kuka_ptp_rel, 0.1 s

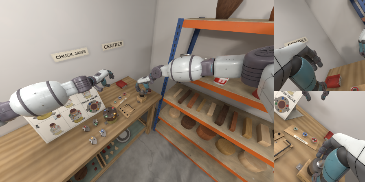R joints 111 31 -118 86 106 -30 -11, 779 -28 111, 0 0 -100, 54 84 0, 51, tips 21 22 153, 34 94 154, 9 94 154. L joints 71 64 -67 115 16 -36 64, 764 237 225, 55 -17 -82, -79 23 -57, 46, tips 22 -24 153, 34 -91 154, 9 -91 154. Torso joints 537. Base. Head 2 40. Camera 154 2 643, 76 2 -65, 3 -100 0

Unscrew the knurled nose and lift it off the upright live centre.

R: PTP_REL {A1 2.19, A2 -1.19, A3 -3.44, A4 1.22, A5 -5.32, A6 2.10, A7 10.81}
R: GRIP(50.7)
L: PTP_REL {A1 0.02, A2 -0.05, A3 -0.02, A4 -0.02, A5 0.01, A6 -0.05, A7 -0.03}
L: GRIP(46.0)
